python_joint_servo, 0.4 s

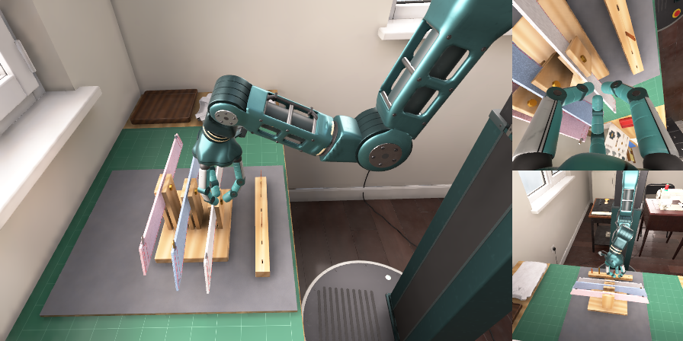R joints -3 10 105 -22 -91 -123, 475 13 160, 4 21 -98, -58 80 15, 14, tips 0 -15 153, 14 8 153, -13 8 153. Torso joints 756. Base. Camera 327 457 649, 10 -73 -68, -99 -11 -4
arm.servo_j([-0.060, 0.173, 1.833, -0.386, -1.581, -2.154])
arm.gripper.move(0.014)
arm.move_thumb(0.000, -0.015, 0.153)
arm.move_index(0.014, 0.008, 0.153)
arm.move_middle(-0.013, 0.008, 0.153)
torso.move(0.756)
base.move(0.000, 0.000, 0.000)

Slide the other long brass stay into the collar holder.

arm.servo_j([0.094, 0.026, 1.942, -0.444, -1.473, -2.347])
arm.move_middle(-0.014, 0.008, 0.153)
